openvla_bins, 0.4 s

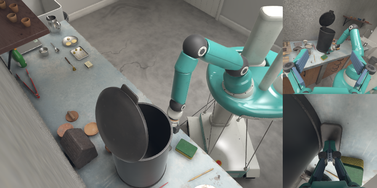R 118 245 1150, -20 86 48, 68 -23 70, 0. L 754 -46 720, -99 13 0, -12 -91 40, 96. Camera 1094, -1 -61 -79

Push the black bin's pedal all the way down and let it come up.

128 113 109 126 127 129 0 128 128 128 128 128 128 255
